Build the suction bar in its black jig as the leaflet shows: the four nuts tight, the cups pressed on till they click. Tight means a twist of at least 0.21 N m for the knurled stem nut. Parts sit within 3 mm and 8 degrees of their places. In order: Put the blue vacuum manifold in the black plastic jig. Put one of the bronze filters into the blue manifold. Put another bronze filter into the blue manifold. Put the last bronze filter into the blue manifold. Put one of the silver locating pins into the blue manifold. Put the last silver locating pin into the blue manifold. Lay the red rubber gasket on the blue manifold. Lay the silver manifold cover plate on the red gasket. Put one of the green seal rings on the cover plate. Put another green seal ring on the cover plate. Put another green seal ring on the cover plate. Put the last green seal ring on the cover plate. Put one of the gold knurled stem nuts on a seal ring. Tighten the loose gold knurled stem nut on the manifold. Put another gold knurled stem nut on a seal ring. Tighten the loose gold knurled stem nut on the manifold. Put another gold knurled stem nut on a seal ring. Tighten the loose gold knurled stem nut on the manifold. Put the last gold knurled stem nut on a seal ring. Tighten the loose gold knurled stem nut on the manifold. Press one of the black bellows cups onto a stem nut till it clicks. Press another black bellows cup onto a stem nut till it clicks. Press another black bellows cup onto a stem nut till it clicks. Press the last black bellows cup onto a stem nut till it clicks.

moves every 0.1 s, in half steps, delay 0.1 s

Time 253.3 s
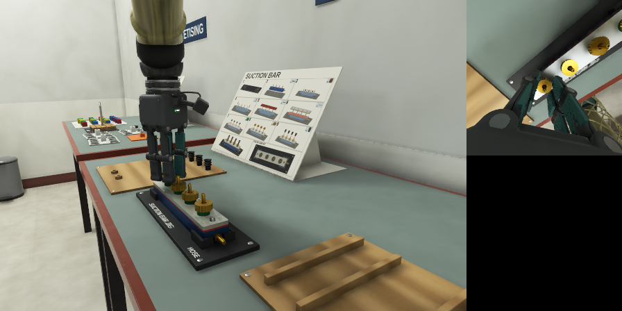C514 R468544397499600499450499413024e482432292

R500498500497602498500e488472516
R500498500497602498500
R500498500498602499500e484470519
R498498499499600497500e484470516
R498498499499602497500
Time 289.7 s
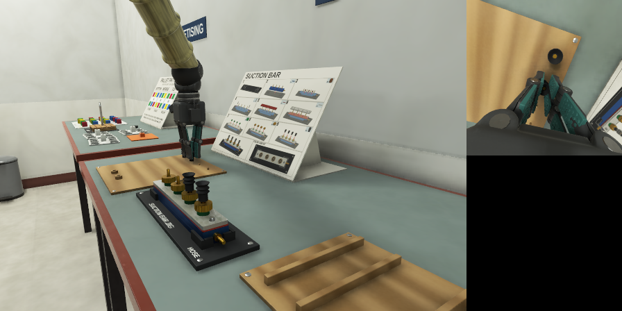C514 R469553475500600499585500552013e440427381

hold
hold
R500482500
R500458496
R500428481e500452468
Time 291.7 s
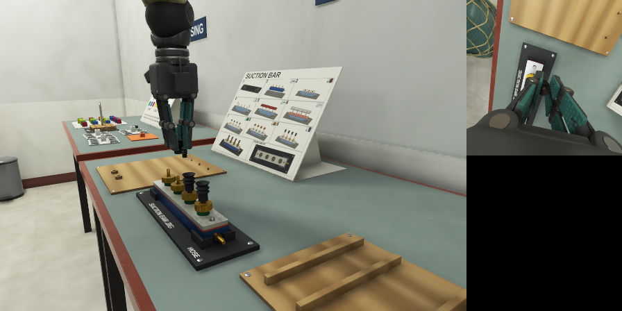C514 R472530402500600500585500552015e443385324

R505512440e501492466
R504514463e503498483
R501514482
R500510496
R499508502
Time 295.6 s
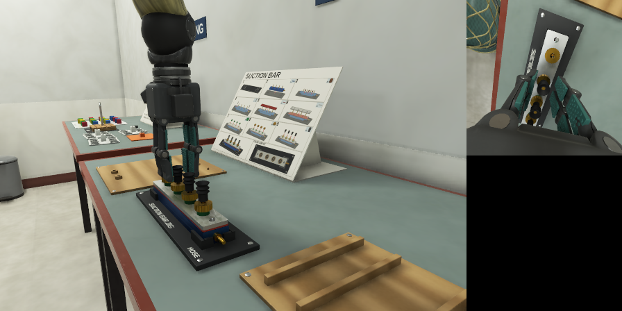C514 R474539386500600500585500552035e446386318

R500480500
R499460506
R494448534
R490450564e486494515
R488472591e493508543
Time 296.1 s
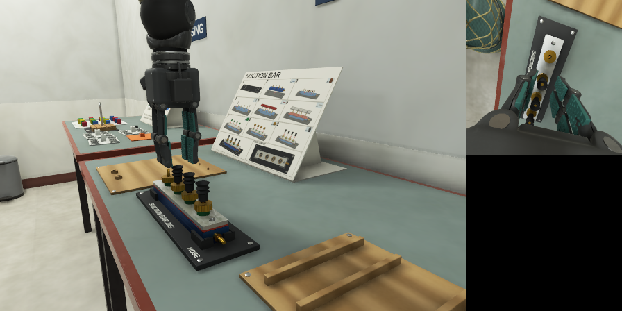C514 R474532389500600500585500552035e444383317

R486492603e497518568
R485502607e496524577
R485500607e495526576
R485500607e493528575
R485502607e493530575
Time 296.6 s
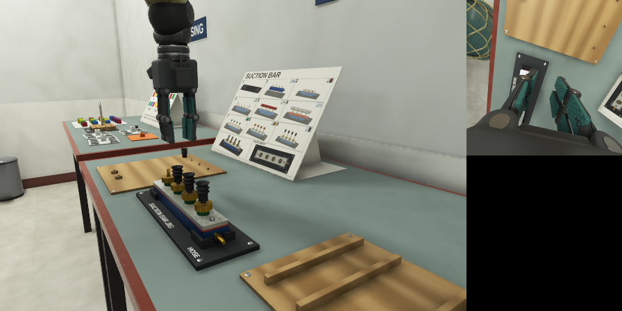C514 R470528416500600499585501552035e442388334

R485502607e492534572
R485500607e491536571
R486500606e488538572
R486500606e486540571
R485502607e484544570
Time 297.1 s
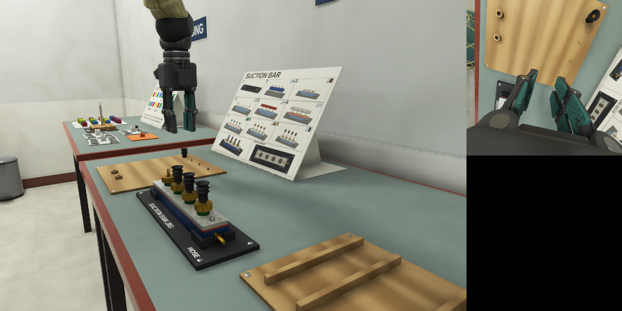C514 R467528446500600499585501552035e439398355

R485502607e483548571
R485500607e482552570
R485504605e481558568
R488526591
R491550574
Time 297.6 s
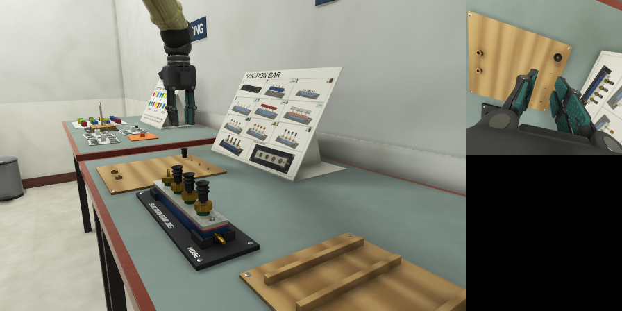C514 R463528476500600499585501552035e434413375

R495566544
R499572518
R501556503
R500538500e510520503
R501520498
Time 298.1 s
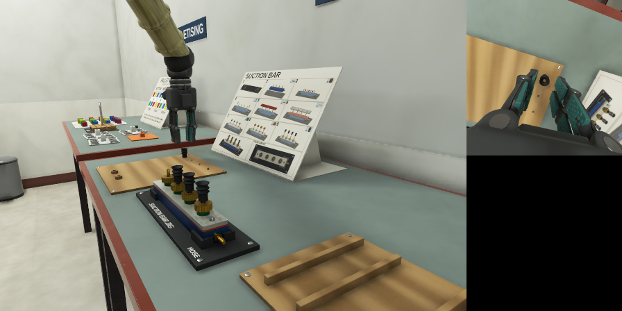C514 R461544487500600499585501552035e433428387

R501512498
hold
hold
hold
hold
hold
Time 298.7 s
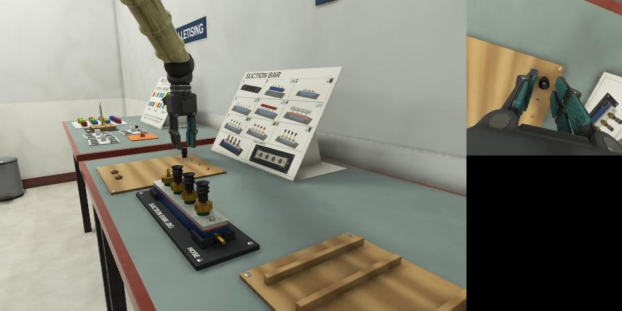C514 R461547487500600500585500552035e434429387

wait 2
R500510500
R500520500
R500522500
R501518498
R499512497
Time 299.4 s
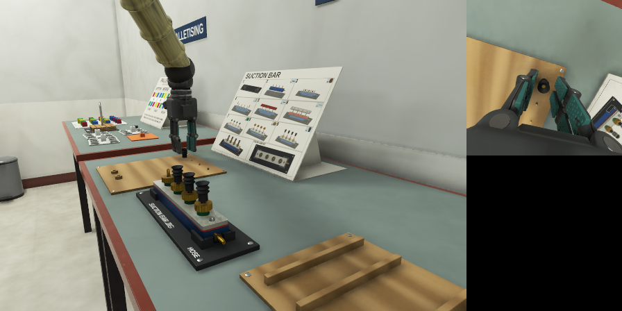C514 R462551487500600500585500552035e434431388

R500508500
hold
hold
R498498499500500500465
hold
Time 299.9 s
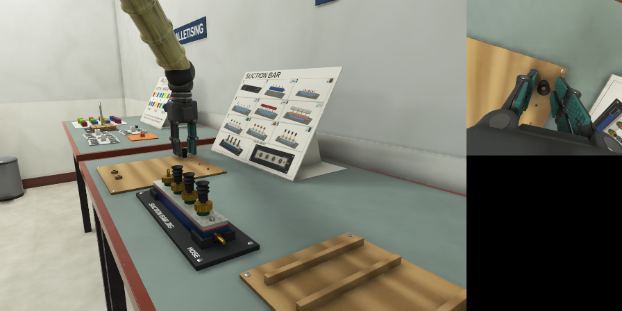C514 R462553487500600500585500552035e434432388

hold
hold
hold
R500500500
hold
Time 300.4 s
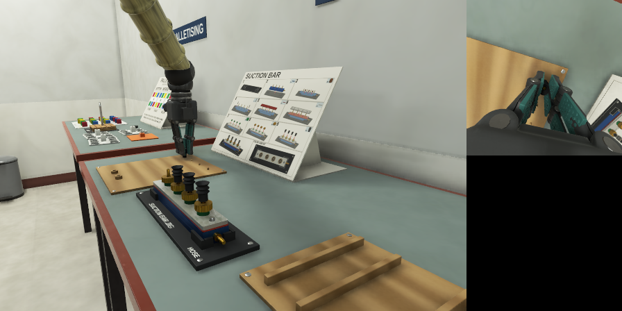C514 R461553487500600500585500552012e434432388

hold
R500480500
R499458497
R501430482
R502414462e504430454
